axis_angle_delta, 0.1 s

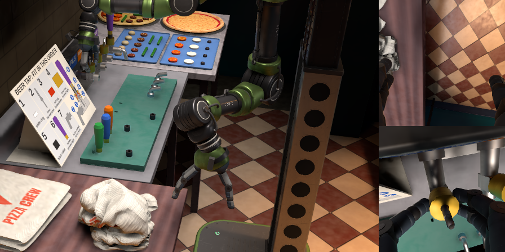R 698 -171 128, -2 -18 -98, -7 -98 18, 29, tips 0 -23 145, 12 22 146, -12 22 146. L 183 516 102, 10 17 -98, -100 -1 -10, 126, tips 0 75 145, 12 -74 147, -12 -74 147. Base. Camera 108 1697 994, 9 -86 -50, -99 -14 6

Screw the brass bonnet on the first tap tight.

right position: 0.1 0.0 0.0; rotation: 0.02 -0.03 -1.00 15.8; gripper: 1.4; thumb: 0.0 1.5 -0.5; index: 0.0 -1.1 -0.4; middle: 0.0 -1.1 -0.3
left position: 0.0 0.0 0.0; rotation: 0.63 0.78 -0.02 0.1
base: 0.0 0.0 0.0
